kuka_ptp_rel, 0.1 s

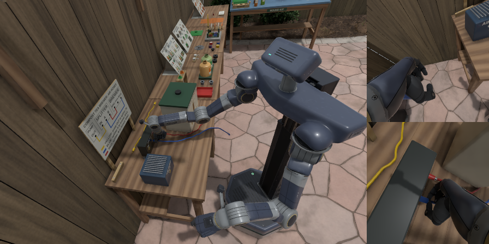R joints 23 59 -23 35 5 -92 122, 624 -405 844, 37 22 -90, -56 -72 -41, 0, tips 13 38 105, 18 57 109, 6 45 62, -10 43 56, -22 42 51. L joints 38 39 -30 96 37 -93 -1, 535 240 967, -3 -17 -98, -98 19 0, 15, tips 17 -26 107, 17 -68 108, 6 -43 74, -10 -40 66, -21 -39 60. Torso joints 588. Base. Camera 594 502 1868, -14 -69 -71, -93 33 -14

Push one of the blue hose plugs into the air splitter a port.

R: PTP_REL {A1 0.33, A2 -0.79, A3 -0.05, A4 1.39, A5 -0.13, A6 -0.53, A7 0.03}
L: PTP_REL {A1 0.03, A2 -0.02, A3 0.01, A4 0.06, A5 0.01, A6 -0.03, A7 -0.01}
L: GRIP(15.0)
